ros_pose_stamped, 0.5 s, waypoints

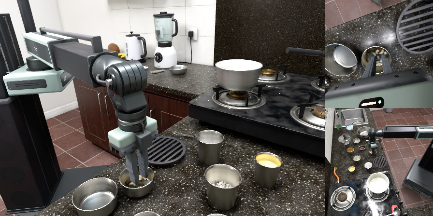R 489 -662 36, 1 0 -100, 76 65 0, 20. Camera 527 -1128 429, 6 91 -41, 100 -9 -5
pose: {position: {x: 0.4890, y: -0.6615, z: 0.0365}, orientation: {x: 0.417, y: 0.909, z: 0.001, w: 0.002}}
gripper: {position: 0.0196}

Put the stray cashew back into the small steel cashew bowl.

pose: {position: {x: 0.4890, y: -0.6616, z: 0.1616}, orientation: {x: 0.417, y: 0.909, z: 0.001, w: 0.002}}
